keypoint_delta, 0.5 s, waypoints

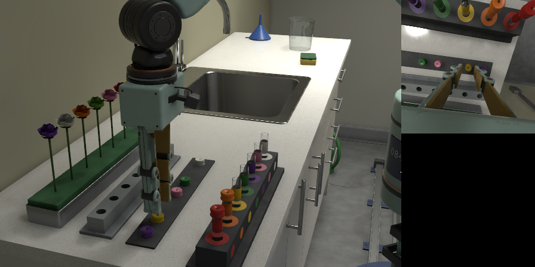R -86 500 905, 1 100 0, -31 0 -95, 40. Base. Camera 562, 0 38 93, 100 0 0

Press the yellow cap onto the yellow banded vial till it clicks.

R500510500499499499499499499 B500500500
